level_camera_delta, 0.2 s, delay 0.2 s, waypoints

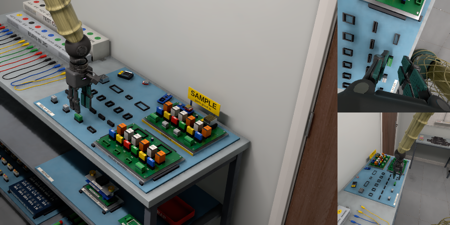R -253 1049 1582, 0 100 -1, -73 0 -69, 35. Base. Camera 1147, 3 56 83, 100 -6 0

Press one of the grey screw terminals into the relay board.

R432510580500499501500 B500500500
